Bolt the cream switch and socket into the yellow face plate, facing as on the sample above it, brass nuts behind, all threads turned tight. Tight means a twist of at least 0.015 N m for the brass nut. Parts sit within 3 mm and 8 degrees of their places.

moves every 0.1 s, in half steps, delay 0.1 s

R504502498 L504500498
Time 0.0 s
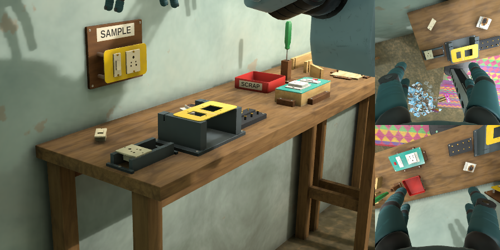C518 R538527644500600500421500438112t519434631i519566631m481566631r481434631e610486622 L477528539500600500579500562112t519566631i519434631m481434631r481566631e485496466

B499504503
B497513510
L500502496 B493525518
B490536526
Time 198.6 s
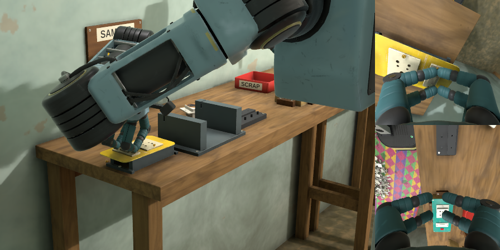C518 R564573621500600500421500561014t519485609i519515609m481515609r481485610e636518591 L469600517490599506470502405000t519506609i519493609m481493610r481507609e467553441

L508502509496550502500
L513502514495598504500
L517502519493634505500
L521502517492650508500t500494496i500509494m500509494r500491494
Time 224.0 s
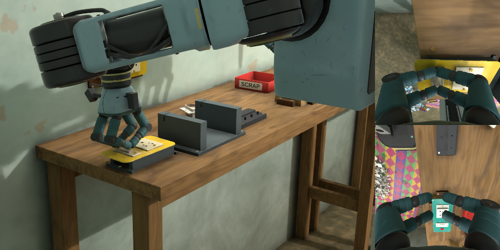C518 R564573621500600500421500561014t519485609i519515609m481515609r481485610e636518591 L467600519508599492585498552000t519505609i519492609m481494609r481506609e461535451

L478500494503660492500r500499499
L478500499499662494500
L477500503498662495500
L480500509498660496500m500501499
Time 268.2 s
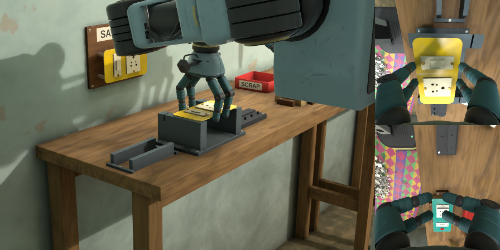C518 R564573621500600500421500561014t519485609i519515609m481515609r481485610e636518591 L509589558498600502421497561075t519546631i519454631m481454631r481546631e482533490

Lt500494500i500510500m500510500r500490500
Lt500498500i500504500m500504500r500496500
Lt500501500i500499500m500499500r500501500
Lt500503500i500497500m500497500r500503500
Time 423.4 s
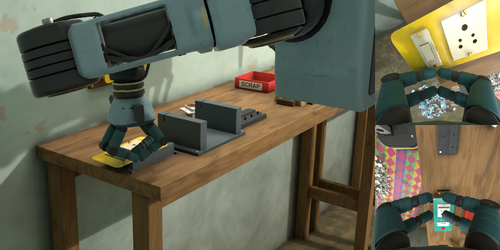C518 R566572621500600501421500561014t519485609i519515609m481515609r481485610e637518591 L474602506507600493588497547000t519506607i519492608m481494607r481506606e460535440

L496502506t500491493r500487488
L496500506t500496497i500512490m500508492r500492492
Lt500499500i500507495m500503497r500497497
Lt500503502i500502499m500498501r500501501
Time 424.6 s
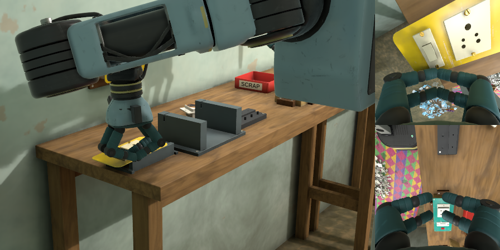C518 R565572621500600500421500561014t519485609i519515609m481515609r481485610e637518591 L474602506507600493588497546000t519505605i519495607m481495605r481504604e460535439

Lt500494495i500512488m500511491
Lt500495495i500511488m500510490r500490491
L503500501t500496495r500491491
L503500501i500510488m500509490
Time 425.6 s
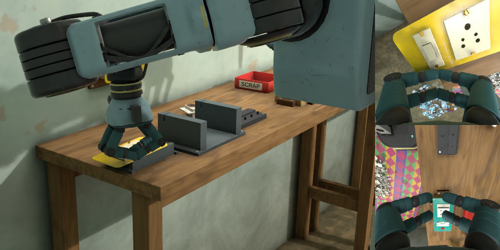C518 R565572621500600500421500561014t519485609i519515609m481515609r481485610e637518590 L474602506507600493588497546000t519508605i519495603m481494602r481506602e460535438

Lt500514504i500483506m500484507r500517507
Lt500509503i500487505m500488505r500512505
Lt500502501i500495502m500495502r500505502
Lt500498501i500500501m500500501r500500501
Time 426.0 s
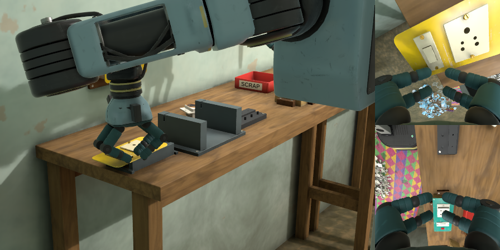C518 R565572621500600500421500561014t519485609i519515609m481515609r481485610e637518590 L473602507507599493588497547023t519519608i519480609m481480609r481519608e460535439

Li500502501m500502501r500498501
Lt500497500i500503500m500503500
Lt500498500m500503500r500497500
Lt500498500i500502500
Li500503500m500502500r500498500
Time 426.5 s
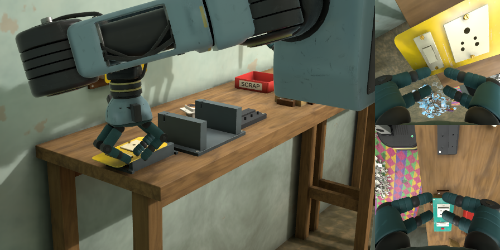C518 R565572621500600500421500561014t519485609i519515609m481515609r481485610e637518590 L473602507507599493588497547019t519517609i519482609m481483609r481517609e460535439

Lt500499500i500504499
Lt500499500i500504499r500499500
Lt500499500i500505498m500501500r500499500
Li500505498
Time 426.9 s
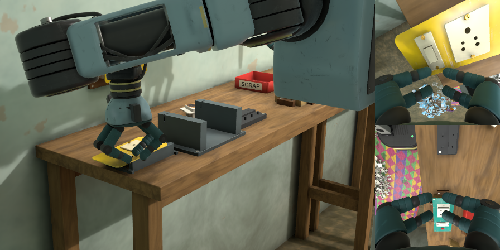C518 R565572621500600500421500561014t519485609i519515609m481515609r481485610e637518590 L473602507507599493588497547016t519515609i519483610m481485609r481516609e460535439

L505498502500492500500t500499500i500506498m500501500r500499500
L508492503501476497500i500504498
L510490502501472497500t500497498i500506496m500504497r500496497
Lt500499500i500502499m500501500r500499500
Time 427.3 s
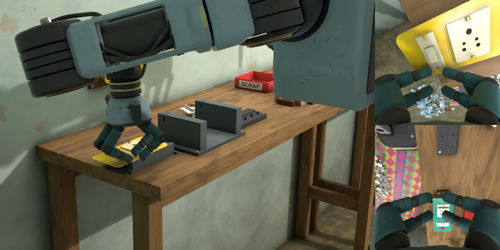C518 R565572621500600500421500561014t519485609i519515609m481515609r481485610e637518590 L474601507509599494583496555011t519514609i519487609m481486609r481514609e460535439

hold
Lt500501501
Lm500499501r500501501
Li500499500
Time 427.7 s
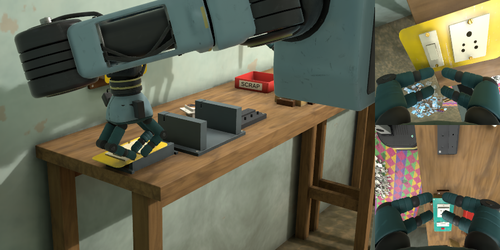C518 R565572621500600500421500561014t519485609i519515609m481515609r481485610e637518590 L474600507509599494581496559011t519514609i519487609m481486609r481514609e460535438

Li500499500
L505500507499472498500
L508502514499428498500
L511502519498388496500
L510502522499366494500
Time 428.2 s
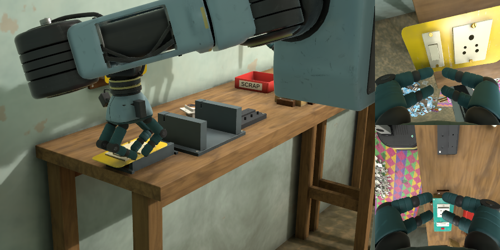C518 R565572621500600500421500561014t519485609i519515609m481515609r481485610e637518590 L475600508511599497560495580012t519514609i519486609m481486609r481514609e460536438

L508500523503358492500
L506500524508356492500
L501500523509354496500
L497500523508354499500
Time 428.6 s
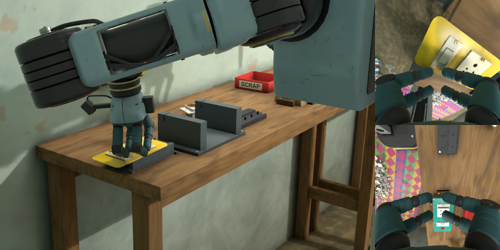C518 R565572621500600500421500561014t519485609i519515609m481515609r481485610e637518590 L475600512512599510484492598012t519514609i519486609m481486609r481514609e461539434

L492500521505354498500e506506465
L489500520501354497500e504504479
L488502516498354495500
L484502514497354493500
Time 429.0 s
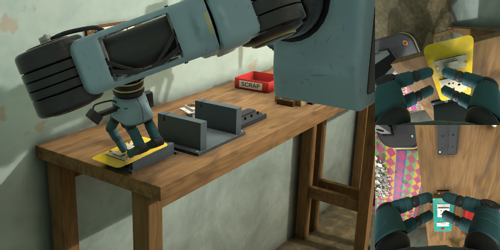C518 R565572621500600500421500561014t519485609i519515609m481515609r481485610e637518590 L473600515503598517424491564012t519514609i519486609m481486609r481514609e462540434

L482502508495352489500
L480502504496354486500
L480502500499354483500
L480502494499354483500
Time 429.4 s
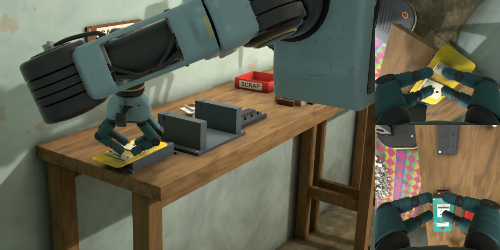C518 R565572621500600500421500561014t519485609i519515609m481515609r481485610e637518590 L470600516496599514401498489012t519514609i519486609m481486609r481514609e463544436

L483502490501354487500e506508478
L485502487500354491500
L490506487499374494500
L495512489498406496500
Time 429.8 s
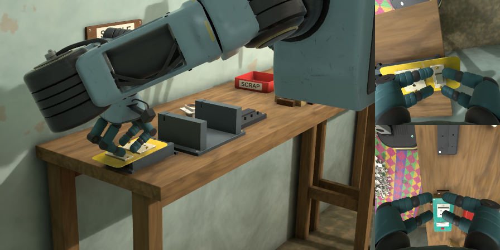C518 R565572621500600500421500561014t519485609i519515609m481515609r481485610e637518590 L466600514493599509447504416012t519514609i519486609m481486609r481514609e464546436

L498512495499444498500
L501510497
L502506499500488500500
L503502501
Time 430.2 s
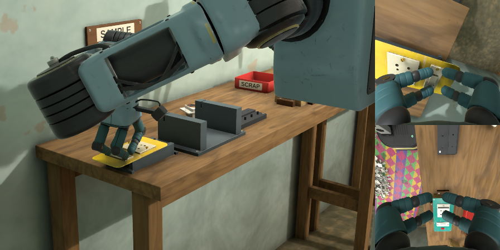C518 R565572621500600500421500561014t519485609i519515609m481515609r481485610e637518590 L466602513492599507469504405012t519514609i519486609m481486609r481514609e464547436

hold
hold
Lt500499500i500501500m500501500r500499500
Lt500495500i500505500m500505500r500495500
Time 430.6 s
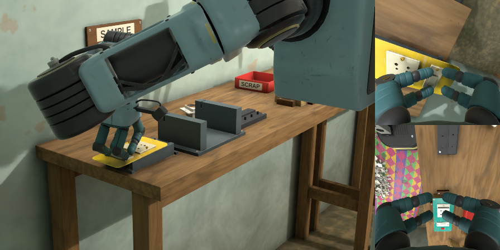C518 R565572621500600500421500561014t519485609i519515609m481515609r481485610e637518590 L466602513492599507470504405012t519514609i519486609m481486609r481514609e464548436

L502502504
Lt500495500i500505500m500505500r500495500
Lt500495500i500505500m500505500r500495500
Lt500495500i500505500m500505500r500495500
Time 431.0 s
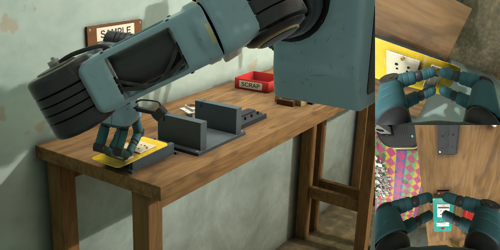C518 R565572621500600500421500561014t519485609i519515609m481515609r481485610e637518590 L466602513492599507470504405001t519508609i519491609m481491609r481509609e464548436

Lt500496500i500505500m500505500r500495500
Lt500496497i500506495m500506495r500494495
Lt500493493i500512489m500512489r500488489
Lt500489490i500516484m500516484r500484484
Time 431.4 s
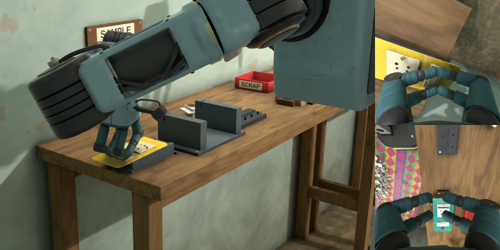C518 R565572621500600500421500561014t519485609i519515609m481515609r481485610e637518590 L466602513492599507469504405000t519506609i519494609m481494609r481506609e464548436

L507502501
L509502500t500489490
Li500516485m500515487
L510502502
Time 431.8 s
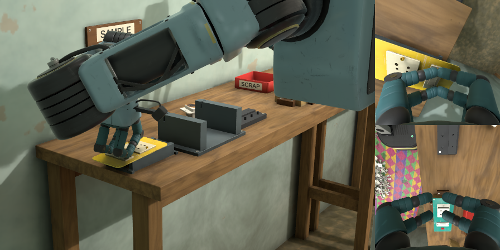C518 R565572621500600500421500561014t519485609i519515609m481515609r481485610e637518590 L466602513492599507469505405000t519506609i519494609m481495607r481505608e464548436

hold
hold
hold
hold
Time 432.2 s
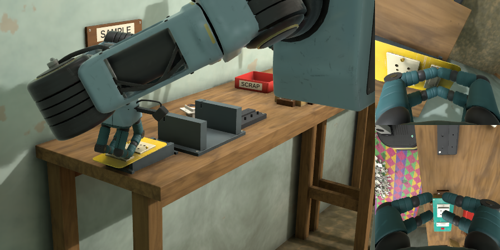C518 R565572621500600500421500561014t519485609i519515609m481515609r481485610e637518590 L466602513492599507469504405000t519506609i519494609m481495607r481505608e464548436

hold
L510502509501528502500
L512502512501554502500
L514502516502576504500
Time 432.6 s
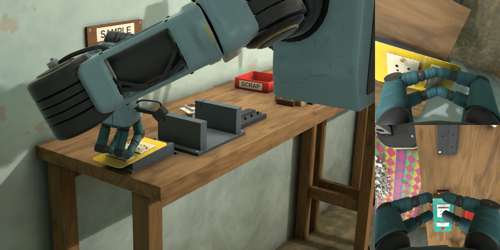C518 R565572621500600500421500561014t519485609i519515609m481515609r481485610e637518590 L467602513492599508458505409000t519506609i519494609m481495607r481505608e464547436

L516502517502584504500
L515502515502586504500
L517502514500582504500
L514502511499560503500
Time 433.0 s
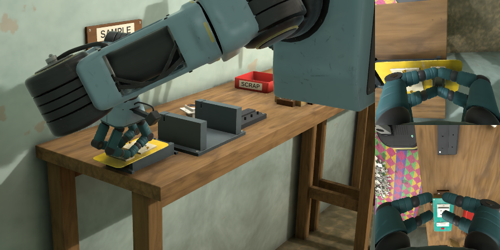C518 R565572621500600500421500561014t519485609i519515609m481515609r481485610e637518590 L468602515495599512422504437000t519507608i519495609m481495607r481505608e464546436

L510502509501536502500
hold
L507502506
hold
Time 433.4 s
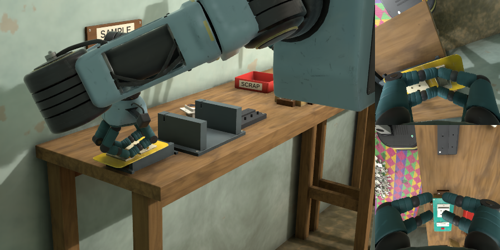C518 R565572621500600500421500561014t519485609i519515609m481515609r481485610e637518590 L469602516496599513413503450000t519507608i519494609m481495607r481505608e463545436

hold
hold
hold
L514502507499544507500
L519502509499588513500e494480481
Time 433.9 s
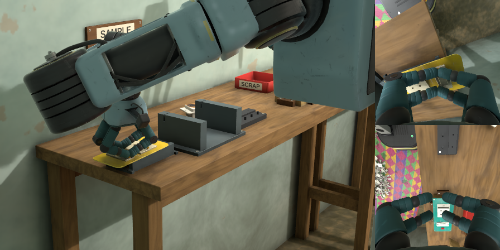C518 R565572621500600500421500561014t519485609i519515609m481515609r481485610e637518590 L469602516496599513411503455000t519507608i519494609m481495607r481505608e463545436

L527502508501626517500e491474475
L529502502502644519500
L530502498505652515500
L527502492505656511500
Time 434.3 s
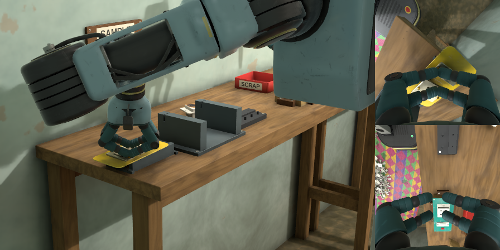C518 R565572621500600500421500561014t519485609i519515609m481515609r481485610e637518590 L472602516497599516401494516000t519507608i519495608m481495607r481505608e462542435

L525502487503658507500
L522502486502658504500
L517502484498652501500
L514502483494644501500
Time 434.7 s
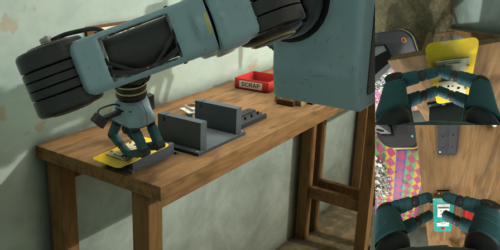C518 R565572621500600500421500561014t519485609i519515609m481515609r481485610e637518590 L475602514507599516448490585000t519507608i519495608m481495607r481505608e461539434

L511502484492634501500
L507502486490624502500
L505502487493614503500e495482504
L501502488495608504500
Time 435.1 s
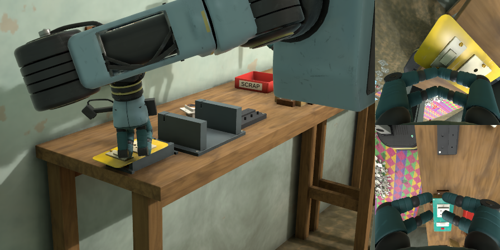C518 R565572621500600500421500561014t519485609i519515609m481515609r481485610e637518590 L476602510513599503519494598000t519506608i519494609m481495607r481505608e461538437

L499504492500602504500
L497504493502598504500t500490492i500517483
L496504495500594504500
L497504497500584504500
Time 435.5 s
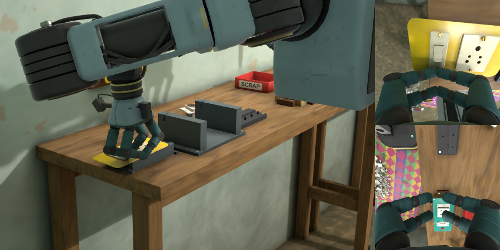C518 R565572621500600500421500561014t519485609i519515609m481515609r481485610e637518590 L475602507510599495573496569000t519505608i519493609m481495607r481505608e460536439

L498504501499560503500
L502502504499534503500
hold
hold
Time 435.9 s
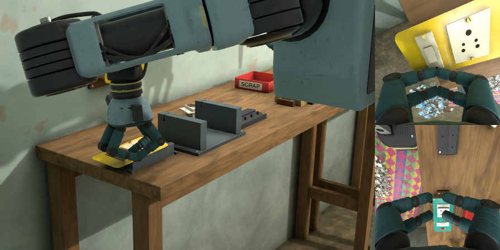C518 R565572621500600500421500561014t519485609i519515609m481515609r481485610e637518590 L473602507507600493588497548000t519505608i519492609m481495607r481505608e460535440

hold
hold
L505502502
L503502501t500492494i500518482
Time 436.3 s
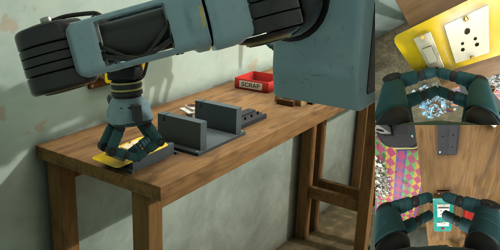C518 R565572621500600500421500561014t519485609i519515609m481515609r481485610e637518590 L473602507507600493588497548000t519505608i519492609m481495607r481505608e460535440

L502502499
hold
hold
hold
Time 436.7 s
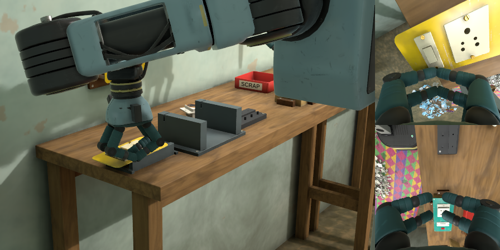C518 R565572621500600500421500561014t519485609i519515609m481515609r481485610e637518590 L473602507507600493588497547000t519505608i519493609m481495607r481505608e460535439

Lt500495497i500511492m500508494r500492494
Lt500499500i500499500m500499500r500499500
Lt500502500i500498500m500498500r500502500
Lt500505500i500495500m500496500r500504500
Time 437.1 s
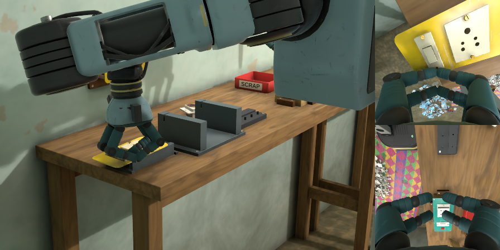C518 R565572621500600500421500561014t519485609i519515609m481515609r481485610e637518590 L473602506507600493588498547000t519506608i519492609m481493608r481507609e460535439

Lt500508500i500494500m500493500r500507500
Li500494500
Lt500505501r500505501
Li500496500
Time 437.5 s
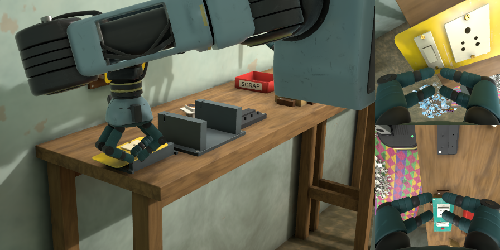C518 R565572621500600500421500561014t519485609i519515609m481515609r481485610e637518590 L473602506507600493588498547011t519513609i519486609m481487609r481513609e460535439

L503498503499492498500i500498500
L506492504501478497500i500500501r500501500
L506490504501472497500i500501500
hold
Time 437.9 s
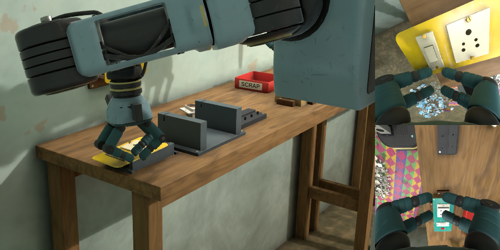C518 R565572621500600500421500561014t519485609i519515609m481515609r481485610e637518590 L474601507508599494584496555013t519514609i519485609m481486609r481514609e460535439

hold
hold
hold
hold
L508500508499454498500
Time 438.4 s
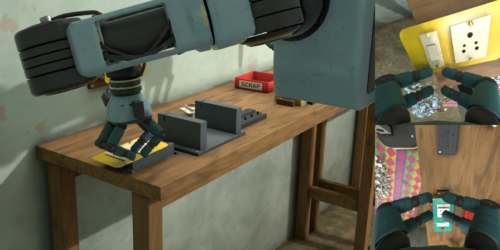C518 R565572621500600500421500561014t519485609i519515609m481515609r481485610e637518590 L474600507509599494581496558013t519514609i519485609m481486609r481514609e460535438

L511500515498408496500
L511500521499374494500
L512502523501360493500
L508502523505356491500e504504450
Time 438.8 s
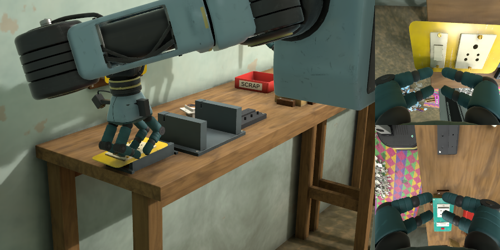C518 R565572621500600500421500561014t519485609i519515609m481515609r481485610e637518590 L475600509513599499545495589013t519514609i519485609m481486609r481514609e460537437

L503502523508354494500
L500500524509354496500
L497500523507354497500
L492500521503354497500
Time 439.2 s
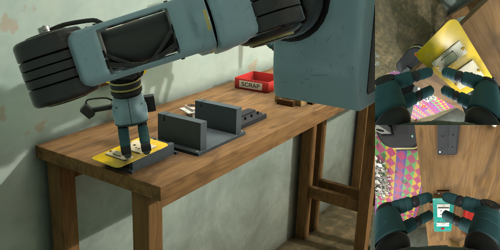C518 R565572621500600500421500561014t519485609i519515609m481515609r481485610e637518590 L475600513509598515457491590013t519514609i519485609m481486609r481514609e461538433

L488500518498354496500
L485502515496354495500
L483502512494354492500
L481502506494354487500e504510489
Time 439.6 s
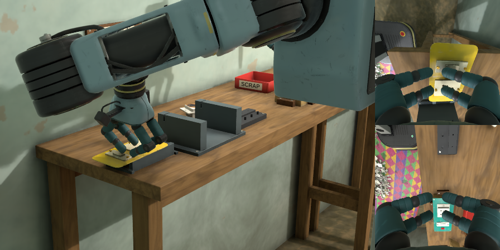C518 R565572621500600500421500561014t519485609i519515609m481515609r481485610e637518590 L472600516499599516405494531013t519514609i519485609m481486609r481514609e462541435

L479502503497354484500e504508485
L480502498500352485500e504506479
L482502493500352485500
L484502488500354489500
